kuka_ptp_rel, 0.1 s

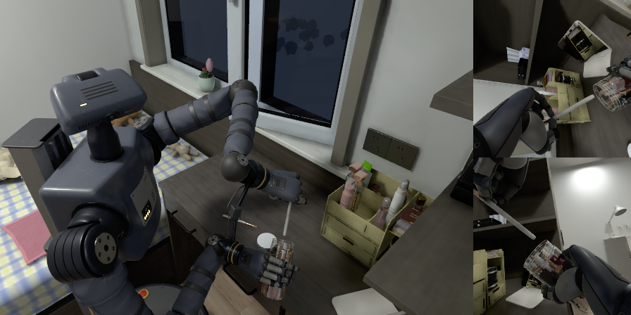R joints 20 13 -64 110 107 95 -63, 515 -71 129, 94 -2 -35, 22 -74 64, 35, tips 15 22 125, 20 81 127, 4 63 125, -13 77 121, -28 82 109. L joints 112 16 -99 114 55 -99 65, 519 40 274, 33 51 -80, -92 36 -15, 0, tips 17 -36 107, 19 -54 108, 7 -45 63, -10 -43 56, -22 -42 51. Torso joints 604. Base. Camera 402 -620 880, -5 82 -57, 100 6 0

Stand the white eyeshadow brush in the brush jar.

R: GRIP(20.7)
R: SET_ring({ring_x 0.0, ring_y -1.5, ring_z 0.0})
L: GRIP(0.3)
